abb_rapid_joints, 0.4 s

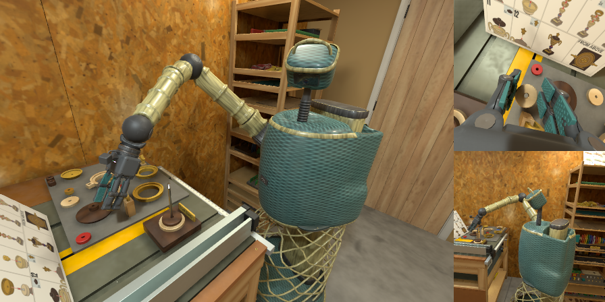R joints 135 19 52 102 -74 -40 44, 797 81 1000, 46 28 -84, 52 -85 0, 43. Torso joints 474. Base. Camera 658 668 1401, -34 -84 -41, -93 36 4
MoveAbsJ [134.7,18.8,52.3,102.1,-73.7,-40.0,44.0], vmax, fine, tool0;
g_MoveTo 42.7;
Set_torso [474.0];
Set_base [0.0,0.0,0.0];

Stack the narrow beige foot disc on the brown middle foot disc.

MoveAbsJ [141.3,19.2,56.8,106.3,-69.1,-44.5,45.8], vmax, fine, tool0;
g_MoveTo 32.9;
